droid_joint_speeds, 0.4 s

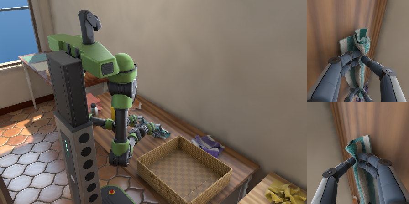R joints -39 -25 104 -109 -42 -69, 464 -88 843, 81 0 -58, -58 0 -81, 4, tips 0 -13 146, 12 9 145, -12 7 145. L joints -49 -26 105 -105 -51 -72, 433 74 843, 81 0 -58, 58 0 81, 2, tips 0 15 144, 12 -3 146, -12 -4 146. Torso joints 629. Base. Camera -564 -1196 1920, 57 66 -48, 76 -65 1

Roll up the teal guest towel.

[0.00, -0.01, 0.04, 0.11, 0.03, -0.11, 1.00, 0.000, -0.004, 0.003, 0.000, 0.003, 0.002, 0.000, 0.003, 0.001, 0.01, -0.01, 0.04, 0.08, 0.03, -0.07, 1.00, 0.000, 0.003, 0.003, 0.000, -0.005, 0.003, 0.000, -0.003, 0.002, 0.000, 0.000, 0.000, 0.000]
